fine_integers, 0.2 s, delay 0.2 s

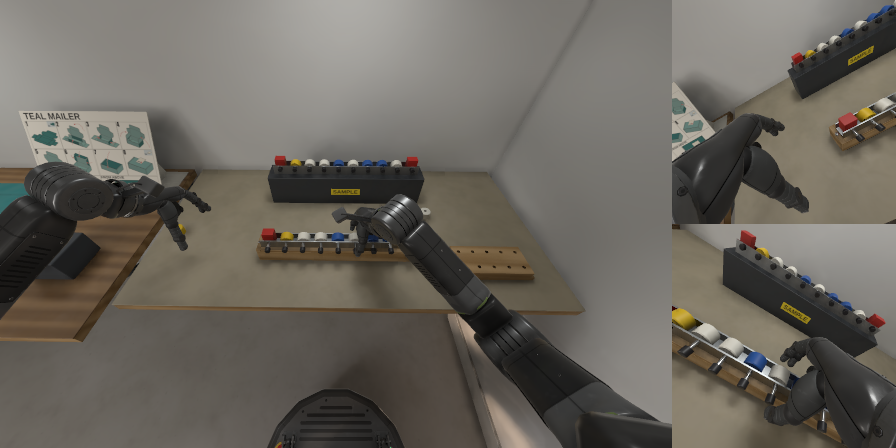R 501 -57 84, 1 19 -98, 100 2 1, 71, tips 15 4 124, 24 90 126, 6 90 125, -10 40 66, -22 39 59. L 471 334 173, 0 -21 -98, -100 2 0, 96, tips 15 13 123, 24 -106 124, 6 -106 126, -10 -40 66, -21 -39 60. Base. Head 0 45. Camera 92 2 585, 68 0 -73, 0 -100 0
50127,-5663,8407,-21031,-21466,-2199,7101,1537,394,12444,2388,8987,12555,645,9003,12521,-1006,4044,6600,-2169,3910,5928,47102,33352,17301,20946,-21300,2230,9600,1515,1262,12287,2371,-10619,12413,626,-10620,12556,-1017,-3999,6596,-2114,-3936,5972,0,0,0,-13,7833

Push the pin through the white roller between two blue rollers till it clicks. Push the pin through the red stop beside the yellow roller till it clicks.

50146,-5672,6848,-21095,-21166,-2240,7071,1543,404,12446,2391,8934,12550,640,8955,12516,-1009,4050,6606,-2144,3905,5930,47107,33346,17303,20948,-21301,2229,9600,1513,1200,12338,2378,-10618,12414,624,-10641,12553,-1024,-3987,6588,-2079,-3942,5984,-5,14,-1,-14,7830
